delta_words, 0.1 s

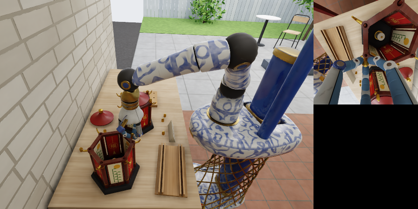R -75 530 502, 0 100 1, -70 -1 71, 12, tips 0 -15 146, 12 7 146, -12 6 147. Base. Camera 765, 3 60 80, 100 -4 0

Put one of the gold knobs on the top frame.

R down 9 tipaway 0 close 12t500508496i490494494m511494494 B500500500
